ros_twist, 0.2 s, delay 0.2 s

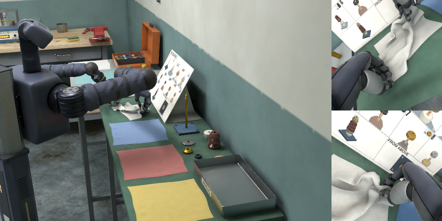R 605 -72 41, 4 4 -100, 81 -58 0, 0, tips 17 37 124, 22 52 126, 8 49 124, -12 47 122, -28 49 109. L 572 123 25, -6 -2 -100, -81 58 3, 7, tips 15 -36 125, 21 -58 126, 4 -58 126, -13 -58 122, -28 -60 109. Base. Camera -839 -1511 843, 69 62 -37, 66 -75 -2

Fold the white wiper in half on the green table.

right_twist: {linear: {x: -0.019, y: 0.025, z: -0.020}, angular: {x: 0.00, y: 0.00, z: 0.00}}
right_gripper: {position: 0.000}
right_thumb: {thumb_x: 0.000, thumb_y: 0.000, thumb_z: 0.000}
right_index: {index_x: 0.000, index_y: 0.000, index_z: 0.000}
right_middle: {middle_x: 0.000, middle_y: 0.000, middle_z: 0.000}
right_ring: {ring_x: 0.000, ring_y: 0.000, ring_z: 0.000}
right_little: {little_x: 0.000, little_y: 0.000, little_z: 0.000}
left_twist: {linear: {x: 0.000, y: -0.001, z: -0.010}, angular: {x: 0.00, y: 0.00, z: 0.00}}
left_gripper: {position: 0.006}
left_thumb: {thumb_x: 0.000, thumb_y: 0.000, thumb_z: 0.000}
left_index: {index_x: 0.000, index_y: 0.000, index_z: 0.000}
left_middle: {middle_x: 0.000, middle_y: 0.000, middle_z: 0.000}
left_ring: {ring_x: 0.000, ring_y: 0.000, ring_z: 0.000}
left_little: {little_x: 0.000, little_y: 0.000, little_z: 0.000}
cmd_vel: {linear: {x: 0.000, y: 0.000}, angular: {z: 0.00}}
